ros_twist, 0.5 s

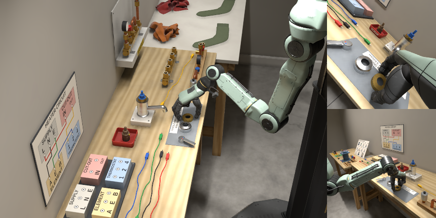R 441 -316 23, 0 0 -100, 99 -11 0, 63, tips 19 15 149, 31 97 150, 9 97 150, -13 49 80. Base. Camera 866 1448 1471, -14 -78 -61, -98 18 -1

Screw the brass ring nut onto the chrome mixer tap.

twist: {linear: {x: 0.000, y: 0.000, z: 0.000}, angular: {x: 0.00, y: 0.00, z: 0.00}}
gripper: {position: 0.052}
thumb: {thumb_x: 0.000, thumb_y: 0.012, thumb_z: 0.000}
index: {index_x: 0.000, index_y: -0.013, index_z: 0.000}
middle: {middle_x: 0.000, middle_y: -0.014, middle_z: 0.000}
ring: {ring_x: 0.000, ring_y: 0.000, ring_z: 0.000}
cmd_vel: {linear: {x: 0.000, y: 0.000}, angular: {z: 0.000}}
